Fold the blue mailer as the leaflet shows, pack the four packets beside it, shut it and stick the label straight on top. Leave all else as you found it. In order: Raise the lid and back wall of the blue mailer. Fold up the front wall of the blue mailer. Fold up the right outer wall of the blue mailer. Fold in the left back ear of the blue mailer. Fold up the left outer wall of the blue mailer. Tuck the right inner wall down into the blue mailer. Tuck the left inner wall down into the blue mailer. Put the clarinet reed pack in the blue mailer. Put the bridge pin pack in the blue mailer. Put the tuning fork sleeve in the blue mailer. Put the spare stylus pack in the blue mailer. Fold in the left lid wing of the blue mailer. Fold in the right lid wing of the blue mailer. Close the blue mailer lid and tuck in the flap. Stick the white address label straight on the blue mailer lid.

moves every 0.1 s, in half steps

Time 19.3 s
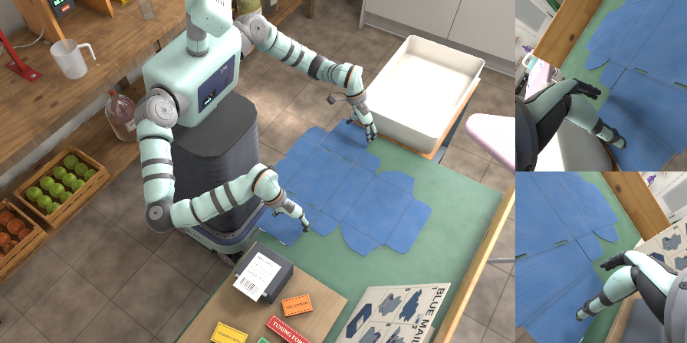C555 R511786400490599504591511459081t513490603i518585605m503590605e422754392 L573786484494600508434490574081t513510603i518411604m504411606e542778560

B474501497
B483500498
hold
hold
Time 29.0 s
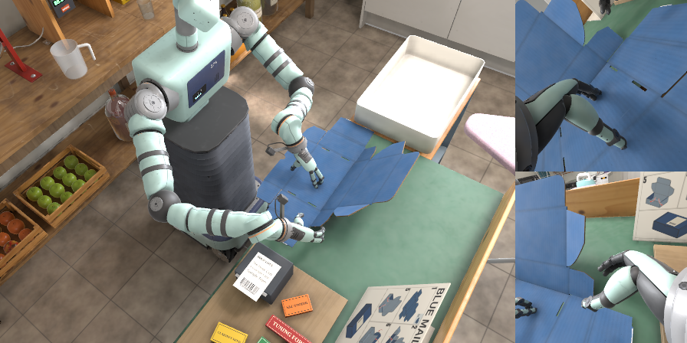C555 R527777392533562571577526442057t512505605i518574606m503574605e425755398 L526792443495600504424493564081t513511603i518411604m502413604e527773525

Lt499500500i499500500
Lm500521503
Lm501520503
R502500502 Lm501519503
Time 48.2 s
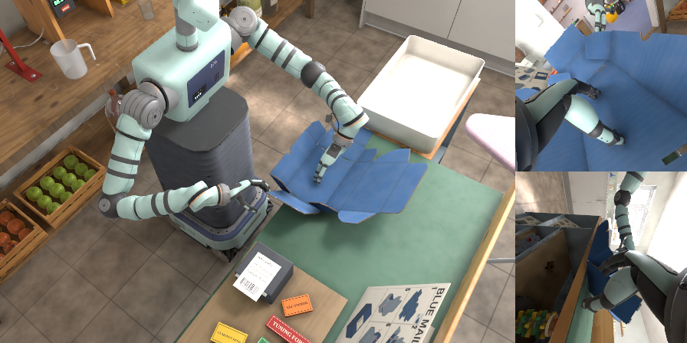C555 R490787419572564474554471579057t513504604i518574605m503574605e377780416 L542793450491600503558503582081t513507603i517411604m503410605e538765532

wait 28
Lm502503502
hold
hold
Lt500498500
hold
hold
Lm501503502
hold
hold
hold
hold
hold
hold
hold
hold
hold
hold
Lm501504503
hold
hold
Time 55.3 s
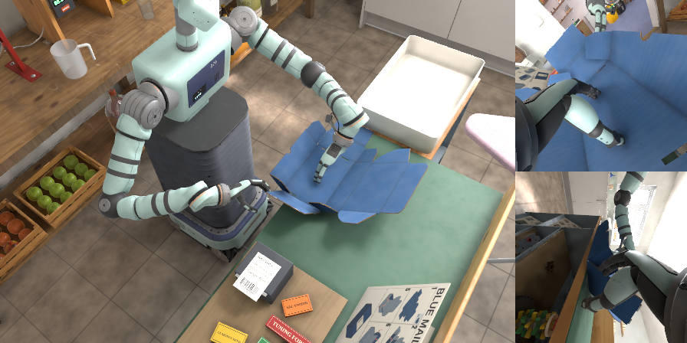C555 R490787419572565474555471579057t513504604i518574605m503574605e377780416 L542793450491600503558503582081t513506603i517411604m503410605e538765533

R495466519506498515500t500492500i500509500m500509500e511468469 L510466512505500495500t499489502i500509501m500510500
R489446533510496526500t500487500i500513500m500514500e520440448 L519432519503496494500i500511501m500513500
R486438540511494532500t500488499i500511499m500512500e527422441 L524436528504484499500t500497500i500511500m500510499
R491440545511496532500i500506499 L527462534507474505500t500499500i500503500m500504500
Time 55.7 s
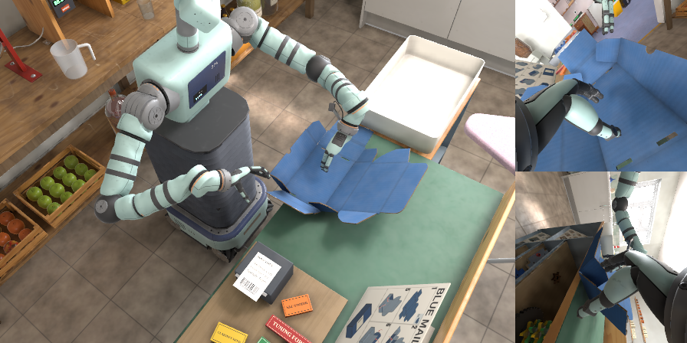C555 R487776426558579481558477578081t513491604i518588605m503588606e380768406 L547782454492600505550500586060t513496605i517424606m504423605e542760536

R512448552510500528500 L529476535509470509500i500501500m500501500
R536460558508504526500 L531484533509468509500t501483499i500510500m500506500
R555470565507510523500 L534488531509466509500t500500499i500502500m500502500
R568474573507512521500e642482483 L532488531508466511500t500491499i500506500m500505499
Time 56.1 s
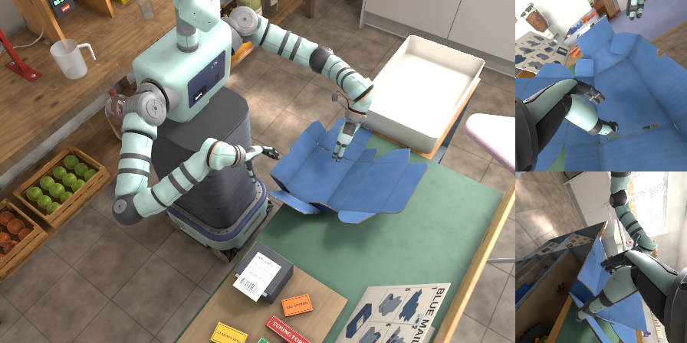C555 R496769439541590483566484574081t512489603i518588605m503589605e399756397 L554779461483598508527497596049t513489605i517429606m504427605e545757543

R572474575505512521500e650484498 L531486533508466511500t500508500i500496500m500499500
R573478566505512521500 L529484535509466509500
R579488536505512519500 L529484535509468509500
R584500505504512517500 L529484533509468509500
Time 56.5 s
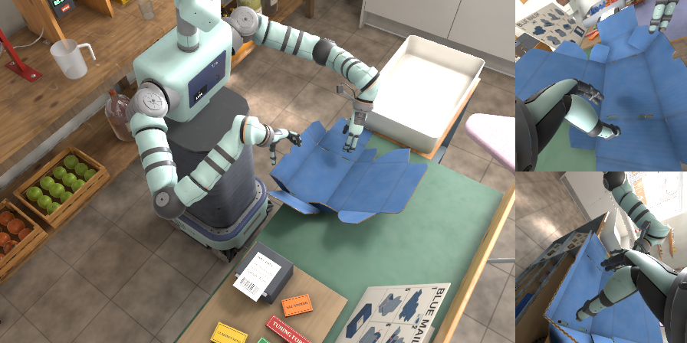C555 R513766449524596483575493566081t512489603i518588605m503589605e429751398 L561776468473596509502491600056t513495605i517426606m504426605e548755551

R588510479504512517500 L530484531509466509500e507492521
R586522466504512515500 L530486531509466509500
R567546470503508509500 L530486531509468509500
R546570479499504504500 L524486528507472507500
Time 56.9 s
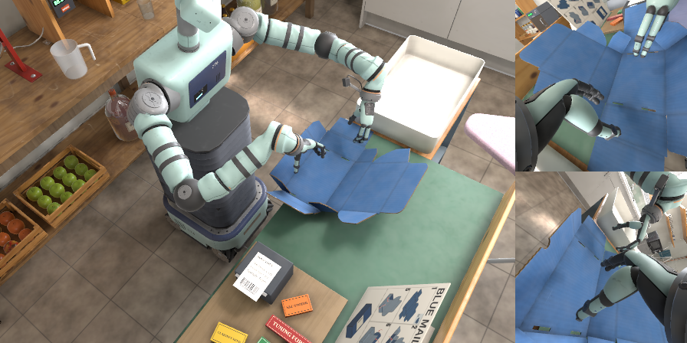C555 R529774443513598484580500561081t512489603i518588605m503589605e442750403 L567773475464593507478484596057t513495605i517426606m504426605e550752557

R531586484 L512490516504484503500
R520586487500500498500 L501496506502496500500
R509568493
R502548498
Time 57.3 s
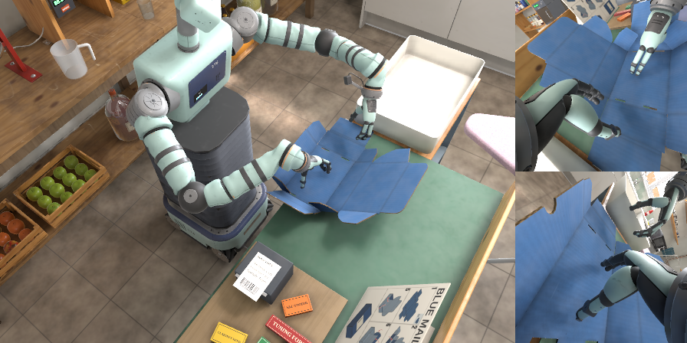C555 R533791440512598484580500560081t512489603i518588605m503589605e443760407 L568773476463593507474483595057t513495605i517426606m504426605e550751559

R498536502
R498530502
R496520501
R498518500
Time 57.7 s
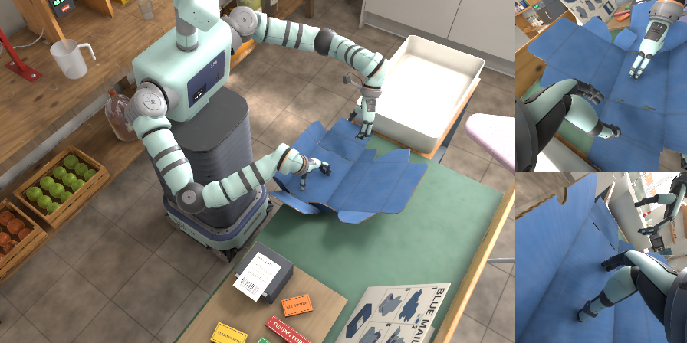C555 R533793441514598484580498560081t511489603i517589604m501590605e442763408 L568772476463593507474483595057t513495605i517426606m504426605e550751559

Rt502500500m503500501
hold
Rt503501501i501501500m503501501
Rm503501501
Rt503501501i501501500 L500498498
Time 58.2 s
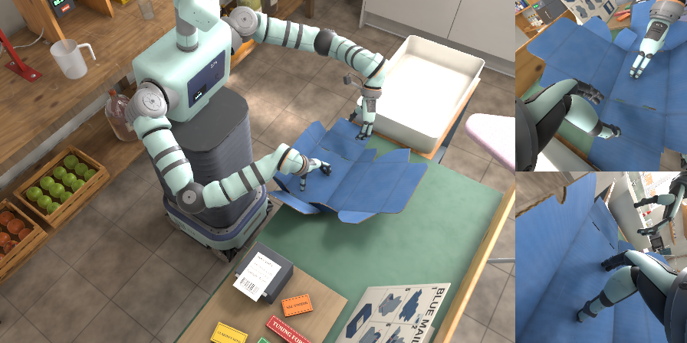C555 R533793441515598484580498560081t511489603i517589604m502589605e442763408 L568773476463593507474483595057t513495605i517426606m504426605e550751558

Rt504501501m504501501 L501498496
hold
Ri501501500
hold
hold
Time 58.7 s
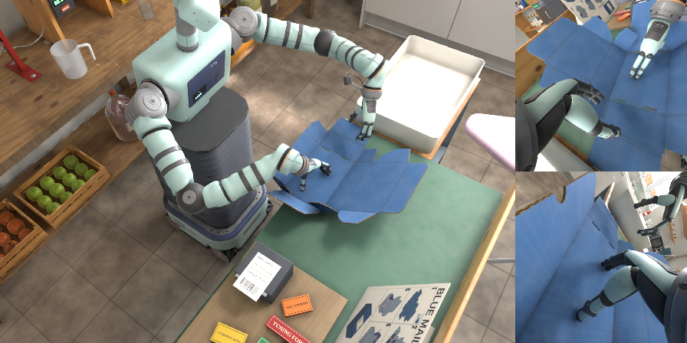C555 R533793440515598484580498560081t512489603i518589604m503589605e442763408 L568773476463593507474483595057t513495605i517426606m504426605e550751558

Rm504501501 L508502501503490507500
Rt504502501 L516508500506478513500
L520512499506472515500
L522514501506470515500
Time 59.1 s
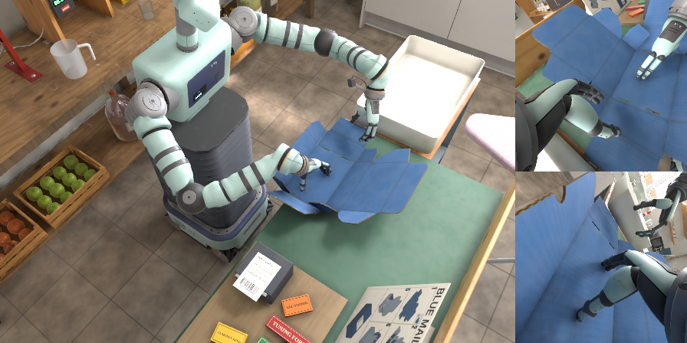C555 R533793440515598484580498560081t512489603i518589604m503590605e442763408 L571774475455589504463477590057t513495605i517426606m504426605e550750557

L522514501508468515500
Rm504501501 L522512501508468515500
Rt504502501 L520512501508470517500
L520514501508470517500
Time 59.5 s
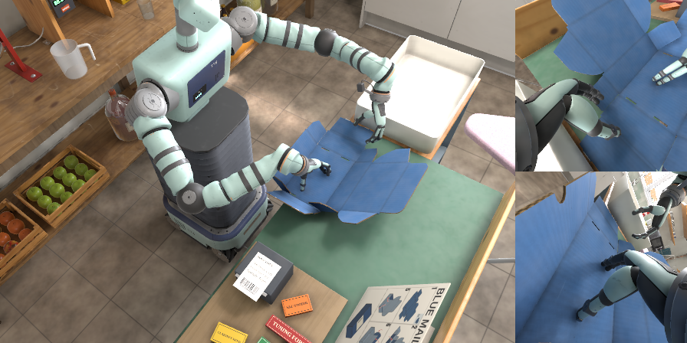C555 R533793440515598484580498560081t512489603i518590604m503590605e442763408 L575777476443582497447466578057t513495605i517426606m504426605e550750557

L520514501508470515500
L520514501508470515500
L520514501508470515500
Ri500499500 L520514501506470515500
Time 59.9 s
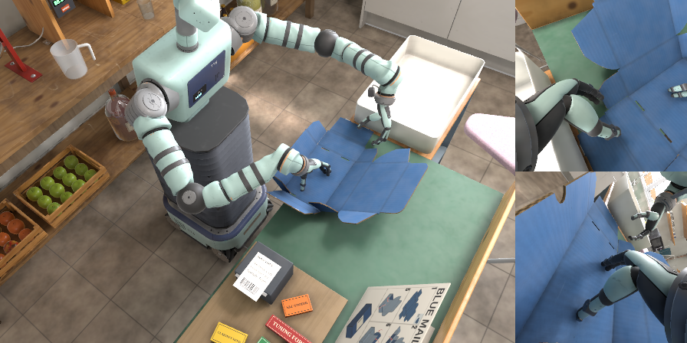C555 R533793440515598484580498560081t512489603i518590604m503590605e442763408 L579781475435575487435455561057t513495605i517426606m504426605e550749555

Rt505502501 L521520497506474513500
L520530487504478511500
L501524468503486505500
L473510449500496500500
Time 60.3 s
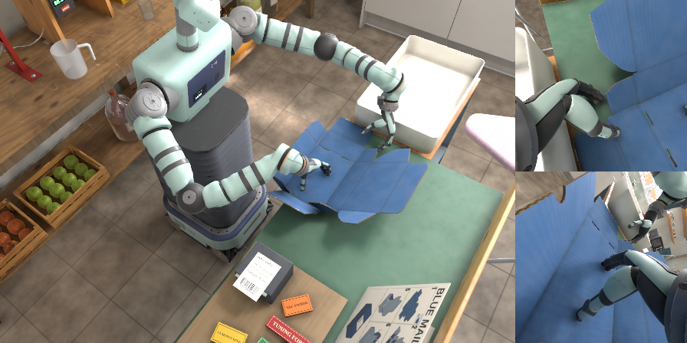C555 R533793440515598484580498560081t513489603i518589604m503589605e442763408 L582786472432570479431447549057t513495605i517426606m504426605e549750550

L457484463493500491500
L448458494487500480500
L445452506482500475500
Rm504502501 L444460498478500474500
